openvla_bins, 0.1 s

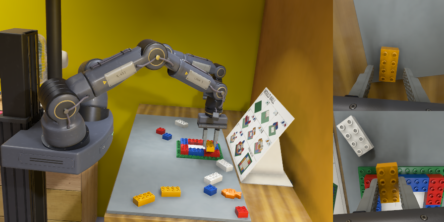R 173 131 1500, -8 95 31, -100 -5 -8, 31. L 238 11 1930, -7 95 32, -97 -14 21, 48. Base. Camera 666, 7 -95 -32

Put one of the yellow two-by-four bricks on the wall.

134 128 136 129 132 131 41 128 128 128 128 128 128 110 128 128 128
